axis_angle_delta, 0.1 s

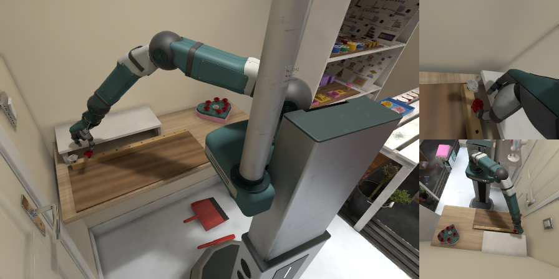R 525 555 107, 0 0 -100, 66 75 0, 26, tips 15 18 125, 15 75 125, 6 43 74. Base. Camera -331 417 734, 70 -36 -61, -41 -91 6

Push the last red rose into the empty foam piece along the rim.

position: 0.1 -0.2 -0.6; rotation: -0.11 -0.77 -0.63 0.2; gripper: 2.9; thumb: 0.0 -0.3 0.0; index: 0.0 0.2 0.0; middle: 0.0 0.0 0.0
